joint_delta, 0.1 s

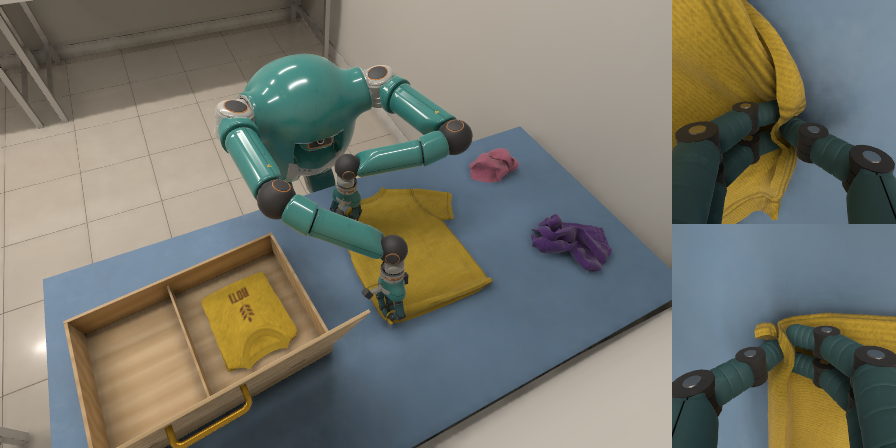R joints 120 29 -95 58 -92 66 57, 688 -14 28, 33 -2 -94, -94 -2 -33, 0, tips 0 -8 142, 12 9 144, -12 9 144. L joints 120 41 -89 126 -92 78 -25, 341 15 17, 5 4 -100, -72 -69 -6, 0, tips 0 5 142, 12 -7 145, -12 -6 144. Torso joints 383. Base. Camera 968 -374 1030, -50 28 -82, 42 90 5

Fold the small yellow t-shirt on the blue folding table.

R500500500500500500501499t500522487i500482491m500482491 L515505516508523510503500t500479487i500519491m500518491
